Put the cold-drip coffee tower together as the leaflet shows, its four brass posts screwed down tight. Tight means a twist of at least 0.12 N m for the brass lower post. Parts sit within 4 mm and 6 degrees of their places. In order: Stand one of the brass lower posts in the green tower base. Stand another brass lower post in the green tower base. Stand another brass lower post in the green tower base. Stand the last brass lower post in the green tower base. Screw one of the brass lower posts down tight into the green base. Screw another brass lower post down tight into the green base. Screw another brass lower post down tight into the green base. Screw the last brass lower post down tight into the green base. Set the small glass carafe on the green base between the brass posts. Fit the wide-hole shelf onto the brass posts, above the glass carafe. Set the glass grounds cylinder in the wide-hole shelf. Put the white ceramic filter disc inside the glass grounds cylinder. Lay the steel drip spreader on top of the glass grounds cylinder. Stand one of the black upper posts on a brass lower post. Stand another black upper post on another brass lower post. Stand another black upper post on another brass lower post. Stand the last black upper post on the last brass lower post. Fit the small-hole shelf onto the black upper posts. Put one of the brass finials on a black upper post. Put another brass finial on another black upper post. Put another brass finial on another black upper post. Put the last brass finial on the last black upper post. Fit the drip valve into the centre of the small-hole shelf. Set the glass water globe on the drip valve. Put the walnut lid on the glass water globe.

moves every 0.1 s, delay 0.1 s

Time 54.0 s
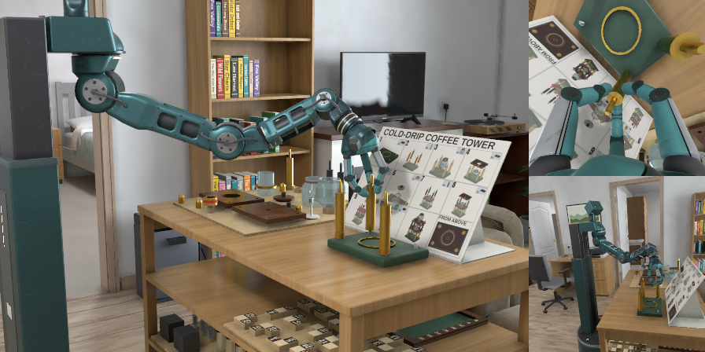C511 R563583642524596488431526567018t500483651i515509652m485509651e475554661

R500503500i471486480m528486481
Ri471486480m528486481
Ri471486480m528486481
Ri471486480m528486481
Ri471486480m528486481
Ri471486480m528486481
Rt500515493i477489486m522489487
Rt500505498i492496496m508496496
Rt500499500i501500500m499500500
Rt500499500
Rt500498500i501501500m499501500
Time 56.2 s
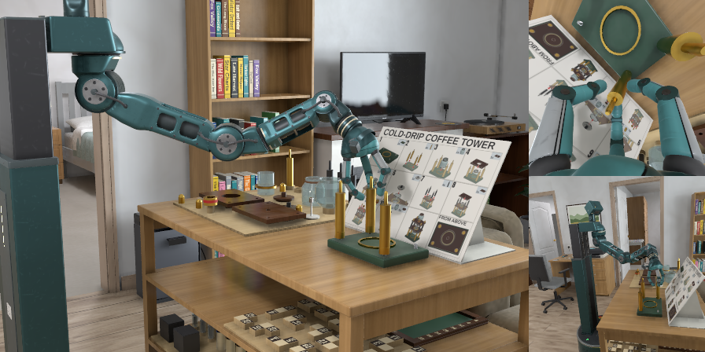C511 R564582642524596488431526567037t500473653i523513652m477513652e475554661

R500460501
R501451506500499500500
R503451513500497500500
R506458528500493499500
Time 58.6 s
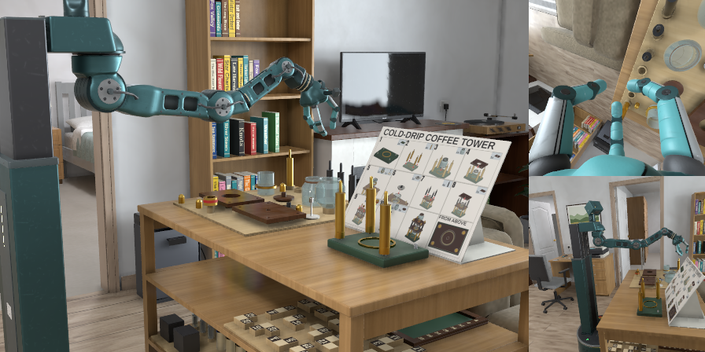C511 R542559773532592524412538470037t500473653i523513652m477513652e460537716

R458515559502484497500
R459516553501485498500
R465516543501487498500
R477513528501491499500
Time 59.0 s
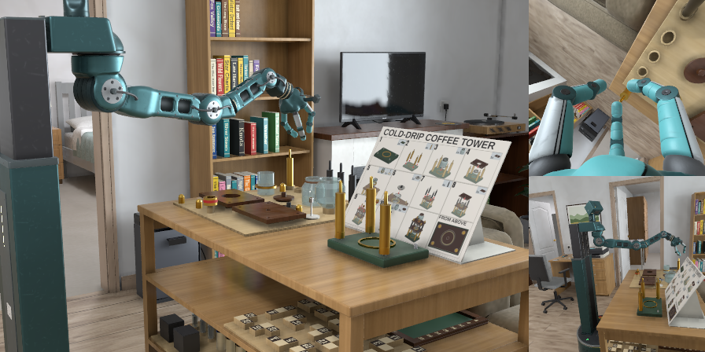C511 R527565795529591531421541454037t500473653i523513652m477513652e453539723

R486511515501495500500
R494505506
hold
hold
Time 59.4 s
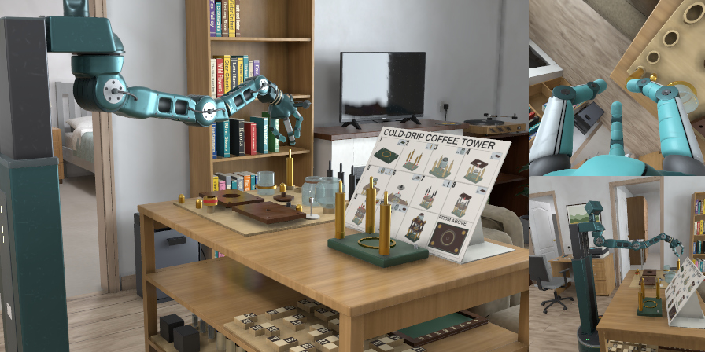C511 R520569803527590534426542448037t500473653i523513652m477513652e450540725

hold
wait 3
R501500499
hold
hold
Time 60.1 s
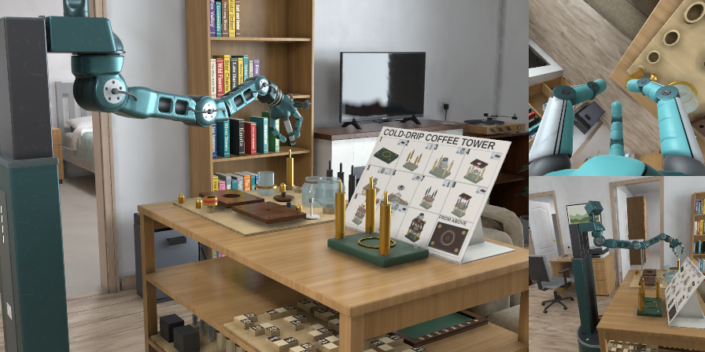C511 R521569803527590534426542448037t500473653i523513652m477513652e450540725

hold
R499502500
R498505500500500499500
R497513500
R498521500
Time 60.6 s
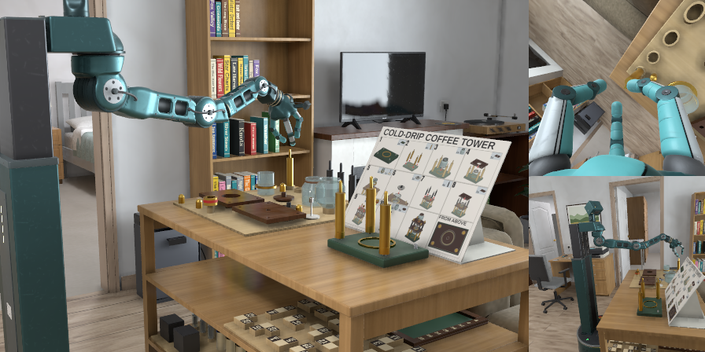C511 R520571803527590534426543448037t500473653i523513652m477513652e449543725

R499528500
R500532500
R500532499
R500528499t500503500i498499500m502499500
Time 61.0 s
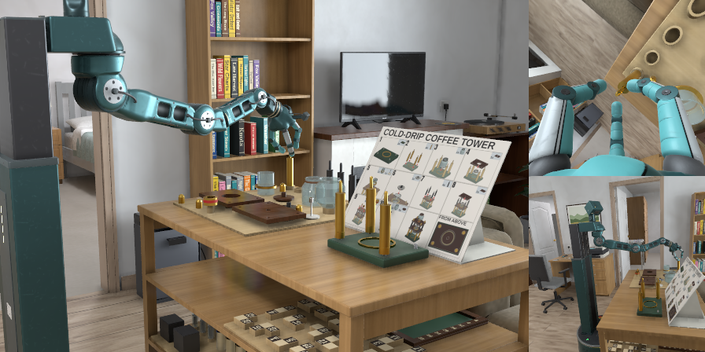C511 R520583803527590534426542448037t500473653i523513652m477513652e448548724

R500518500t500509500i493496500m506496500
R500508500t500513500i490494500m510495500
Rt500508500i490494500m510494500
Ri498499500m504498500
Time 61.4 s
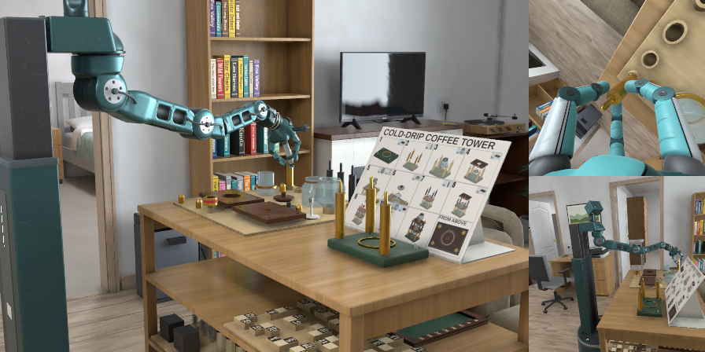C511 R520589803528590534426543448025t500481653i518511653m482511652e448549723

R500501500t500509495i489494494m510494494
Rt500518490i479488486m520488487
Rt500521488i475485482m524486483
Rt500516491i479488487m520489487
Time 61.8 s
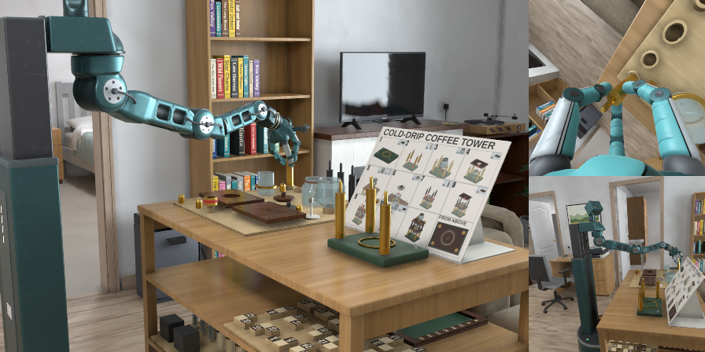C511 R520589803528590534426543448019t500483652i516509652m484509652e448549723

Rm520489488
hold
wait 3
R500499501
hold
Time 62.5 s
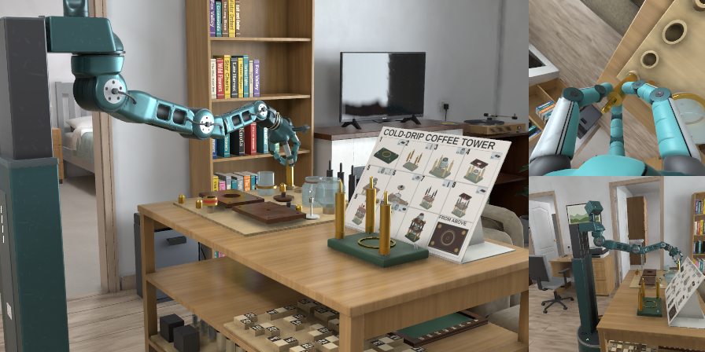C511 R520589803527590534426542448019t500484652i516509652m484509652e448549723

hold
hold
R500493500
R501484500
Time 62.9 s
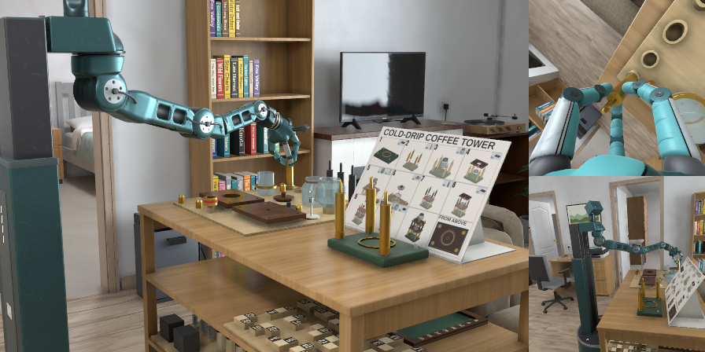C511 R520589803527590534426542448019t500484652i516509652m484509652e448549724

R501470500
R501460498t500516492i478488487m521488487
R501459489500504501500t500518491i476486484m524487484
R504464477500508501500t500520489i473485482m527485482
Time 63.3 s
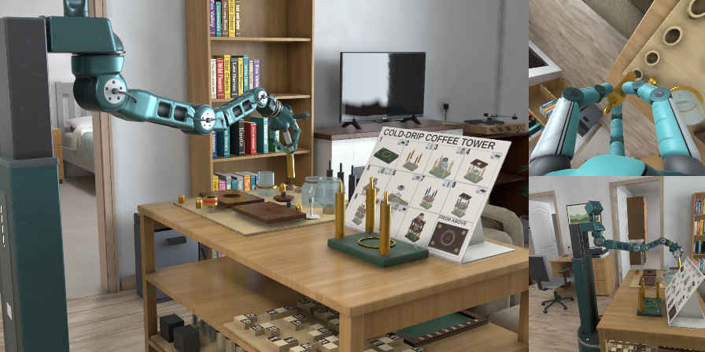C511 R520576802528590534426543448019t500484652i516509652m484509652e449546724

R506478460499514502500t500521488i472484480m528484480
R508490446498520503500
R507500437498524504500
R506503433498525504500
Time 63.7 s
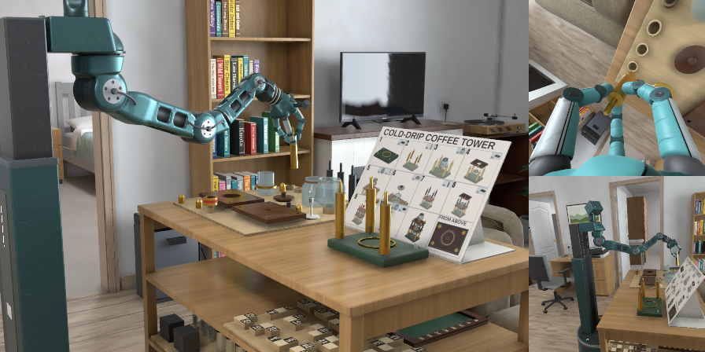C511 R523568785532591527415540466018t500485651i516509652m484509652e450552721

R502504434498525503500
R500503437498525503500
R496504437498526502500
R494504435498527502500
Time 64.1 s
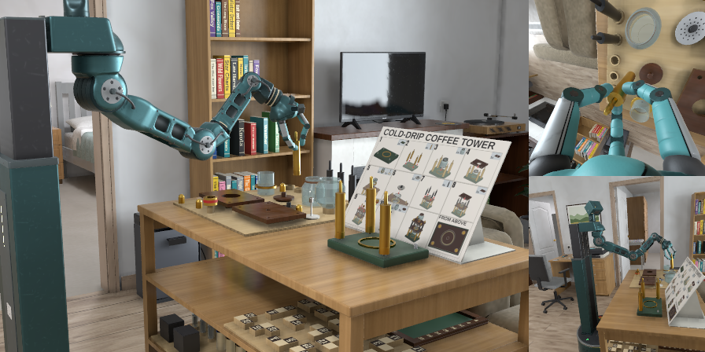C511 R523569758535593514407536497018t500485651i516509652m484509652e450563714

R490505434498528502500
R487505434498528502500
R485508439498527501500
R485509448498524501500
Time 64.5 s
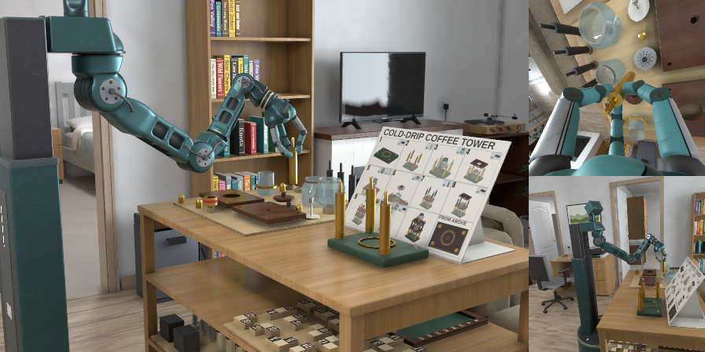C511 R519571731536593499412534532018t500485651i516509652m484509652e449571708

R488510464498517501500
R493508479499510500500
R497505491t500520489i471485480m528485480
Ri471485480m528485480
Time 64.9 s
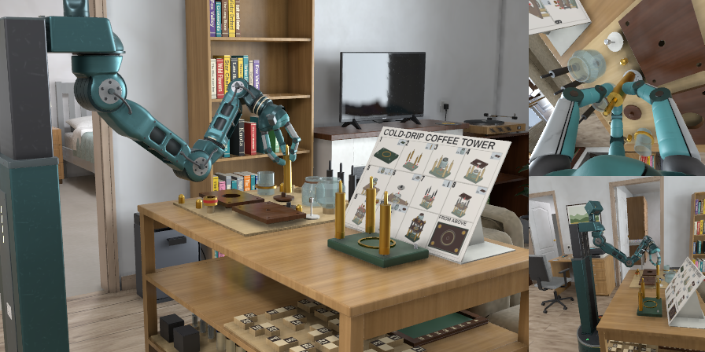C511 R515575717535593491421535550018t500485651i516509652m484509652e447576704

R500500500499501501500i471485480m528485480
R500500500i471485480m528485480
Ri471485480m528485480
Ri471485480m528485480
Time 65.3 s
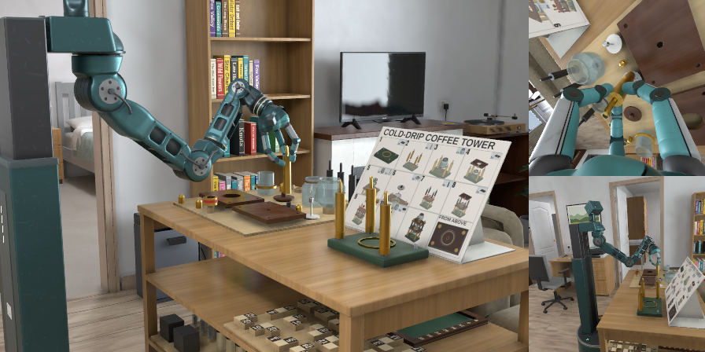C511 R515575717534593490421534551018t500485651i516509652m484509652e447576704

Ri471485480m528485480
Ri471485479m528485480 B499500498
Ri471485479m528486480 B497500493
Ri471485479m529486480 B495500485
Ri471485480m529486480 B492500476
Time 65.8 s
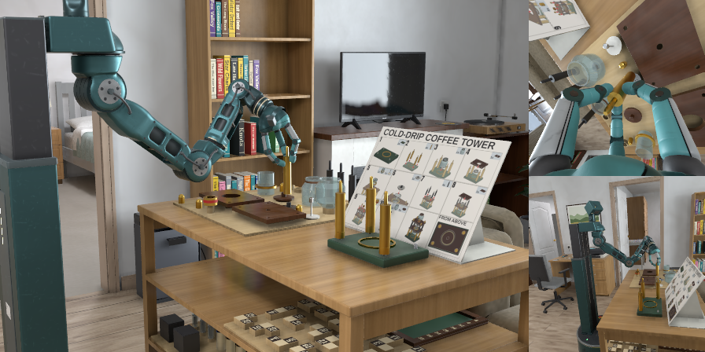C511 R515575715534593489421535551018t500485651i516509652m484509652e447576703

Ri471485480m529486480 B488500468
Ri471485480m529486480 B485501460
R499499498i471485480m529486480 B483501453
Ri471486480m529486480 B481501447
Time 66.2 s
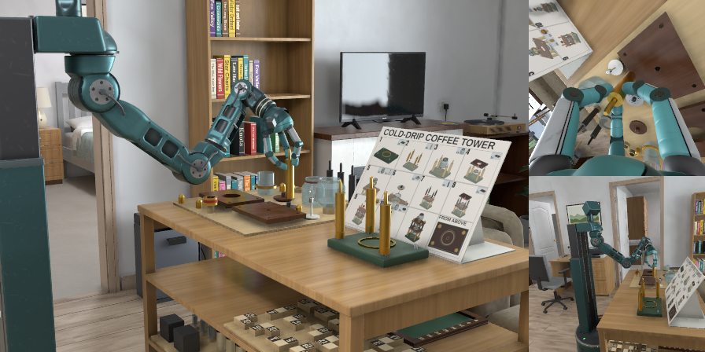C511 R516575699533593486427535559018t500485651i516509652m484509652e447576695

Ri471486480m529486480 B478501441
Ri471486480m529486480 B475501434
Rt500519490i471486480m529486480 B473502429
R499498499i471486480m529486480 B472502425
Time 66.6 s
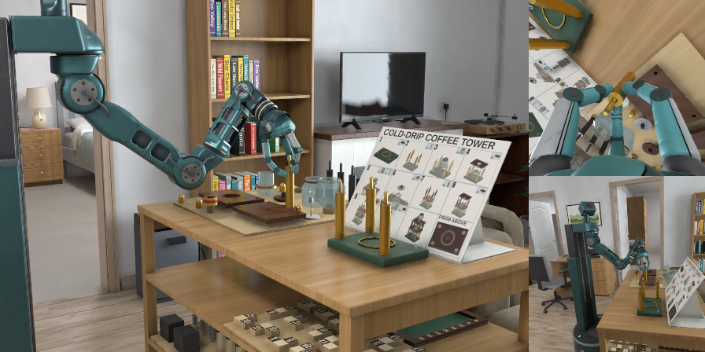C511 R513575665529593480440534572018t500485651i516509652m484509652e445577673

Ri471486480m529486480 B471502421
Ri471486480m529486480 B470502419
Ri471486480m529486480 B469503415
R499499500i470486480m529486480 B468503413
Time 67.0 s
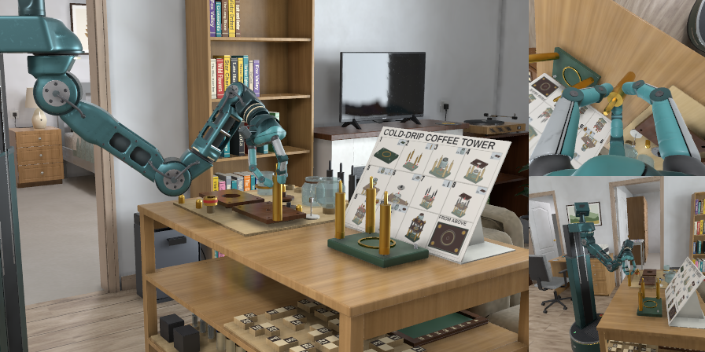C511 R502575627524593474459534584018t500484651i516509652m484509652e437576651

R499499499i470486480m529486480 B467503413
Ri470486480m529486480 B467503415
Ri470486480m529486480 B468503414
Ri470486480m529486480 B469503416
